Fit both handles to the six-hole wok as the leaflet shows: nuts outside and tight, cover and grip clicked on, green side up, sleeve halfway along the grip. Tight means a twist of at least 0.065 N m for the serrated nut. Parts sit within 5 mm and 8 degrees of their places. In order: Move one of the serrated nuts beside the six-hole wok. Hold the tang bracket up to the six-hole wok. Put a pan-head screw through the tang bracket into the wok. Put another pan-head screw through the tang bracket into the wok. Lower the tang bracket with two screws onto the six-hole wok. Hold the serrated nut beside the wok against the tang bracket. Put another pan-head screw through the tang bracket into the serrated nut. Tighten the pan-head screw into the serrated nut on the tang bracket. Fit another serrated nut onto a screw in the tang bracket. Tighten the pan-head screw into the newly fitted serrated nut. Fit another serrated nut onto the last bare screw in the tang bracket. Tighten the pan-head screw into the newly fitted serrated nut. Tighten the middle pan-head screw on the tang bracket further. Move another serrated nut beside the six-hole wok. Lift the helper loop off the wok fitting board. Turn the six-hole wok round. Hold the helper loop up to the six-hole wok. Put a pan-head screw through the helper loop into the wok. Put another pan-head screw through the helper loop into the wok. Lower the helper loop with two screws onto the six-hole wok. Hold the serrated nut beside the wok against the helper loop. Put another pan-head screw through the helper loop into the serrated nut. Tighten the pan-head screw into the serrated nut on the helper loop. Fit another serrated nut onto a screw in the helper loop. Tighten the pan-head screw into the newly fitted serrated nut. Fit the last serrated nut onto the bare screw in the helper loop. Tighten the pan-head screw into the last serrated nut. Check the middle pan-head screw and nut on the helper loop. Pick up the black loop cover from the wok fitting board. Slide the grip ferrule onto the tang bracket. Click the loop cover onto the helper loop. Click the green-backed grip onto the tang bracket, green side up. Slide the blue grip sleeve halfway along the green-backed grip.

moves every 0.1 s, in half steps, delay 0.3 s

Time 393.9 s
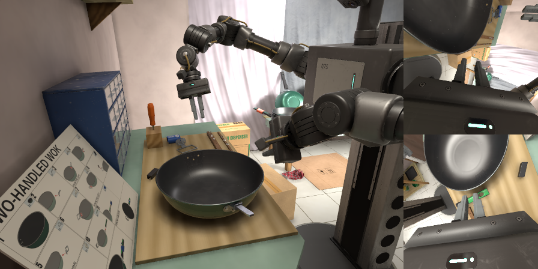C521 R493565462515592463402518506013e524494538 L541576416475560576492420560020e595531310

R473476603533520509500 L467508553494476468500
R473476599533518509500 L467510553492474468500
R478480581528514509500 L464510552493474470500
R485486558521510508500 L463510553493474470500
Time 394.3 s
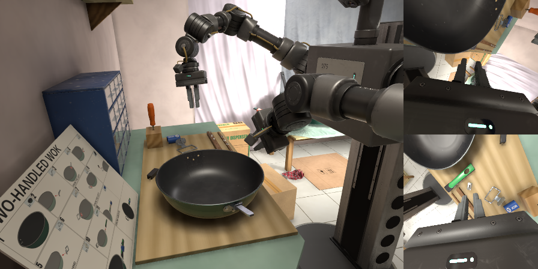C521 R489561480507598481403511520013e530483539 L536577426478567571469426560020e577527320

R492494530511506504500 L463512553493474470500e438474575
L464510552492472473500
L464510552490472474500
R500500500 L464510550490472474500
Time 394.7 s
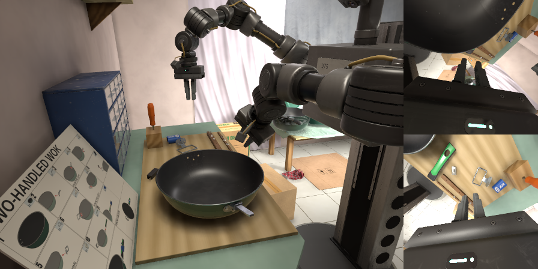C521 R485557498500600499405500532013e533478538 L528579438482576562441441555020e562523334

L464510550491472476500
L465512549491470476500
L466512551489470476500
L464510552489468476500
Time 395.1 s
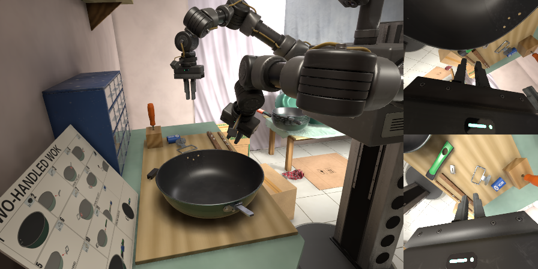C521 R485557498500600500405500532013e533477538 L521582449486583554421458544020e552518351

L464510552490468478500
L464510550490468478500
L464510550489468481500
L464508550487468482500
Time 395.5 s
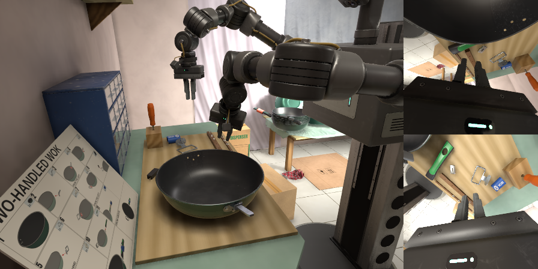C521 R485557498500600500405500532013e533477538 L514584459490589545407476528020e544516369

L464508552487468482500
L466508551488468484500
L472508539490474487500
L479506527491482491500
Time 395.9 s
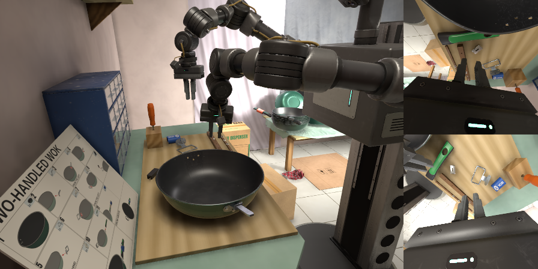C521 R485557498500600500405500532013e533477538 L506586469494593535401491508020e541515389

L489502514496490495500
hold
hold
hold
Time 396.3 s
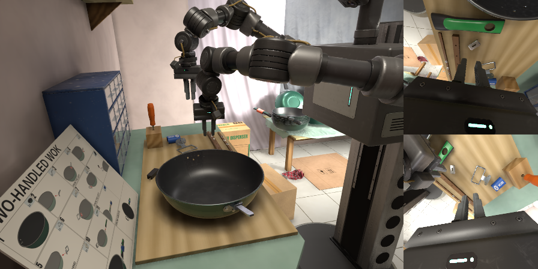C521 R485557498500600500405500532013e533477538 L501587477498596528400500492020e542515409

L500500500
B500500496
B500500485
B500500469
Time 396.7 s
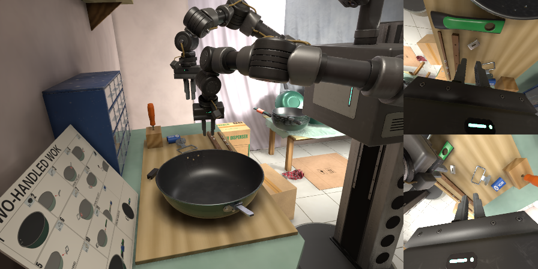C521 R485557498500600500405500532013e533477538 L501587477497596528400500491020e542515410

R502500504 L502500504 B500500453
R502500508 L501500506 B500500440
L503500505 B500500432
B500500430
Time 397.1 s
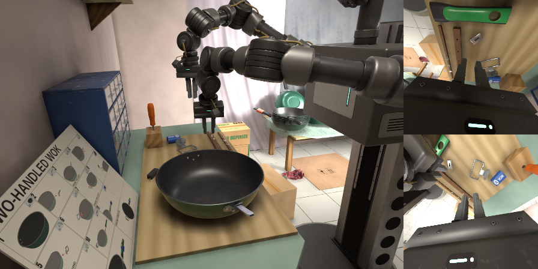C521 R487557507500600500407500538013e536477542 L502587485499596529400500497020e540515414

B500500431
B500500435
B500500444
B500500457
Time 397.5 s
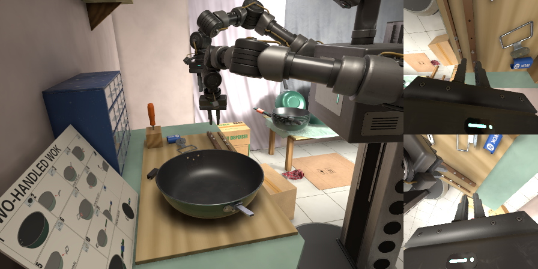C521 R499557537500600500417501555013e553477560 L510588513505596528401500517020e532515434

B500500473
R497498495 B500500489
R497498493 L497500495
L496500495
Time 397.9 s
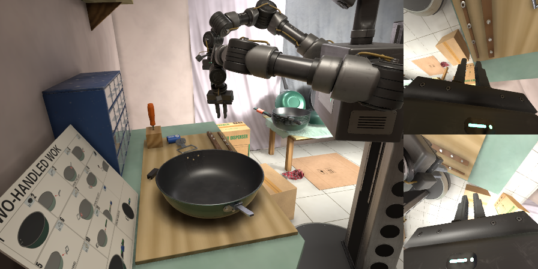C521 R512557558500600499426501567013e571477574 L519588532509596527405500532020e529515453

hold
hold
hold
hold
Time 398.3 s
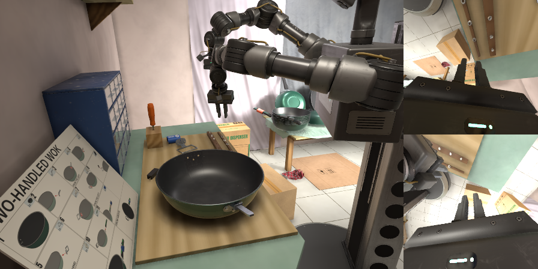C521 R512557558500600500427500568013e573477574 L519588532509596527405500532020e529515455

L499504498
L500528500
L501554502
L503568501
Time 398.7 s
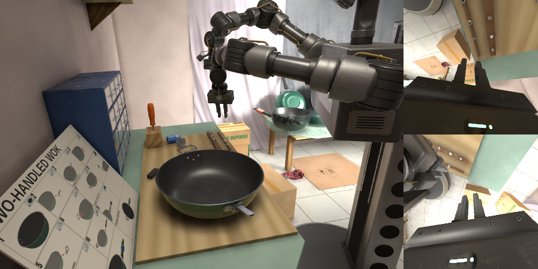C521 R512557558500600500427500568013e573477574 L519588532509596527405500532020e529515455

L500564500
L500542500
hold
hold
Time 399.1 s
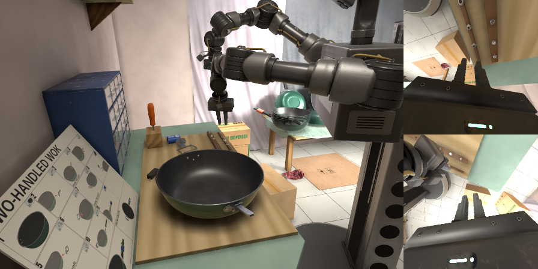C521 R512557558500600500427501568013e573477574 L519598533509596527405500532020e528521455

L502500499
hold
hold
L497524499
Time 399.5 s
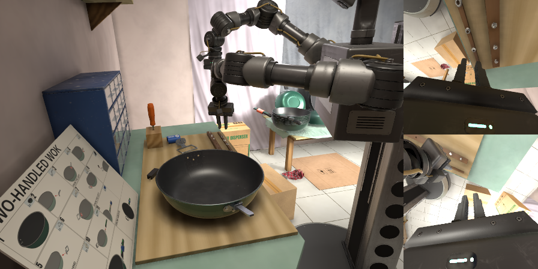C521 R513557558500600500427500568013e573477574 L519602533509596527405500532020e528524455

L495546498
L496548495
L497532497
L499516498
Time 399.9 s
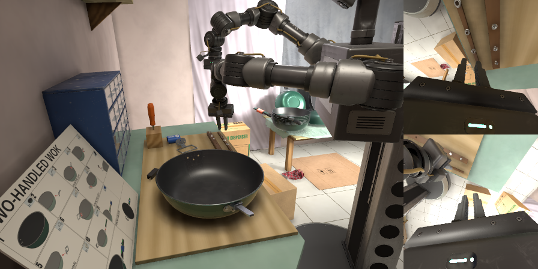C521 R513557558500600500427500568013e573477574 L519605532509596527405500532020e528525455

L500508500
L500502500
hold
hold
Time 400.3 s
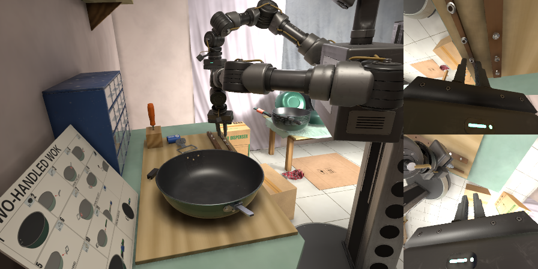C521 R512557558500600500427500568013e573477574 L518611532509596527405500532020e528530456

hold
L500500500500502500480
hold
hold
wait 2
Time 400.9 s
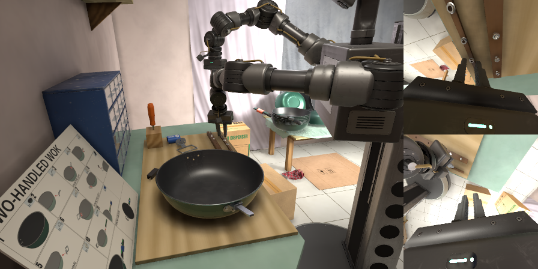C521 R512557558500600500427500568013e573477574 L518611532509596527405500532020e528531456

hold
L502484499
L502456499
L499430498
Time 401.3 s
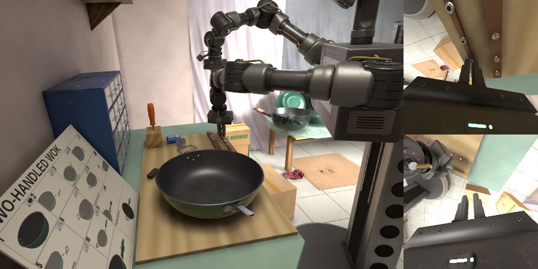C521 R512557558500600500427500568013e573477574 L518611532509596527406500533007e528531456

L500412500
L500408500
L500402500e510432498
L500414500e512436497
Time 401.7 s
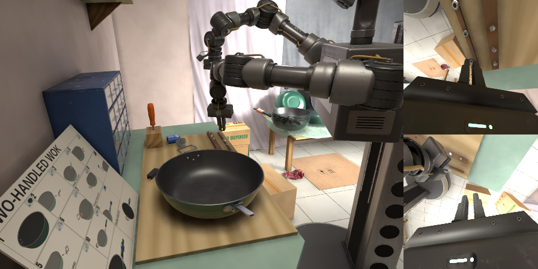C521 R512557558500600500427501568013e573477574 L518602532509596527406500533007e527526455

L502436499
L502462499
L500484500
L500496500
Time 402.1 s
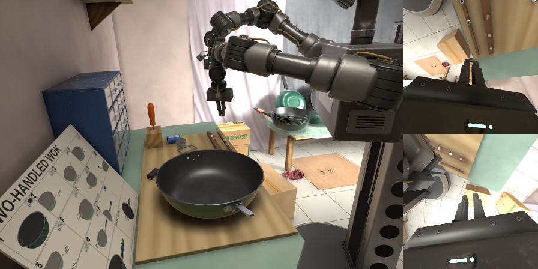C521 R512557558500600500427501568013e573477574 L518585532509596527406500533007e529513454

hold
L500500500
hold
B500500508
B500500523
R498500496 L498500496 B500500540
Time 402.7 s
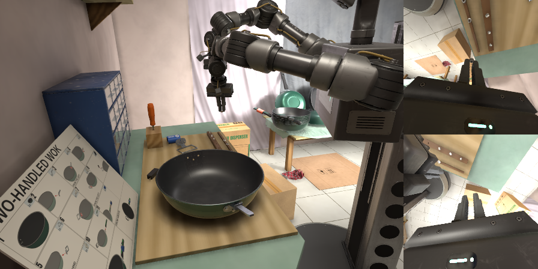C521 R512557558500600500427501568013e573477574 L518580532509596527406500533007e530510455

L497500493502498499500 B500500553
R497498493 B500500563
B500500570
R501500497 L502498499 B500500570
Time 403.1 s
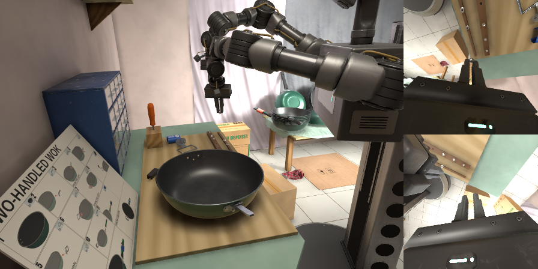C521 R507557551500600499423501563013e566477570 L514580525508596527404500527007e531510448

B500500569
B500500561
B500500550
R502498504 B500500537
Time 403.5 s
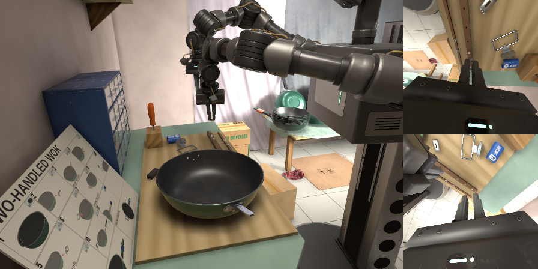C521 R492557522500600500412501547013e546477553 L504580499502596529400500507007e535510426

L502500504 B500500520
R501500506
R501500506 L501500506
hold
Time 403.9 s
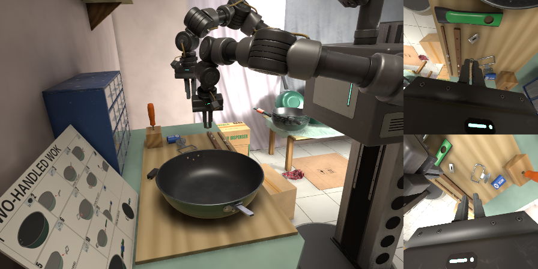C521 R485557499501600500406500533013e534477538 L501580477498596529400500492007e542510411

hold
hold
R496516502500486500540 L536498468500492500500e496492438
R493532508500472500540 L572498440498486501500e496488387
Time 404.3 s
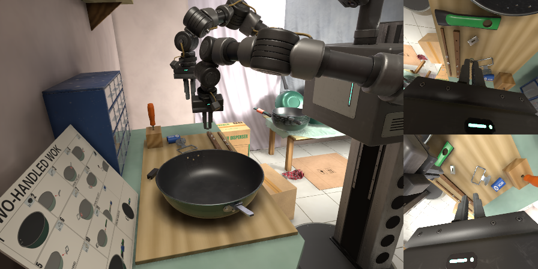C521 R485557498500600500405501532013e533477537 L501580477498596529400500491007e543510410

R493542508500464500540 L591496420500482500500e501488369
R493540503501462502540 L593498420499482498500e511480387
R491548509500462500540e481532511 L595498421498480496500e517480395
R487558515500464500540e476542511 L595498421498480496500e522486404
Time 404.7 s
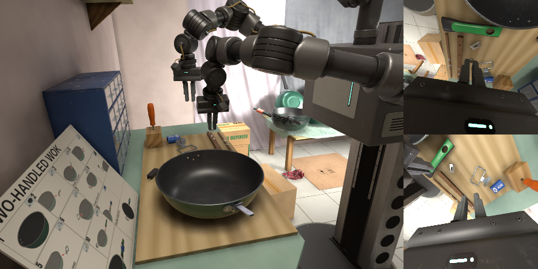C521 R484560499501600500403501523023e532479538 L507580471495596528401499486007e542509399

R483566515500464500538e475548514 L591498420499480498500
R484570512501464502500e475552514 L588500419499482498500
R487564510501464502500e479546512 L580504415499482498500
R488558512500464500500e482542508 L569506411499482498500
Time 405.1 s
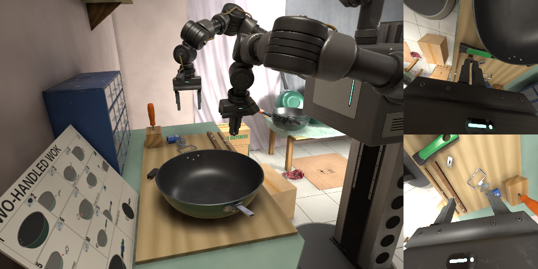C521 R482570500501600500400501497080e529484539 L526580455492596527404500473007e545506377

R487554510498464501500e484542508 L553512405499480498500
R487554510498464501500e485540507 L537518399499480498500e551492410
R487554510500464500500 L524526390499480498500e561498403
R489550510501466502500 L513526386500482500500e567514398
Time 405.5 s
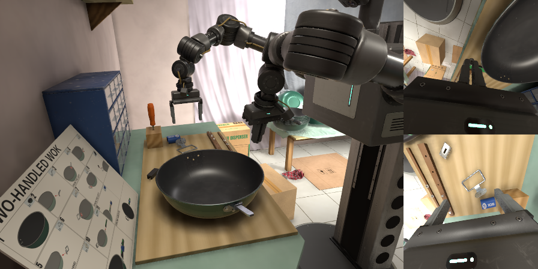C521 R479583503500600500404500471104e524494541 L541580437489596525408500460007e551505360

R492540506501472502500 L509530386500482500500e570534399
R494528505500480500500 L505532383500480500500e578540402
R497516503500490500500 L503532384500480500500e588540404
R499506503 L504532386500482500500e591544416
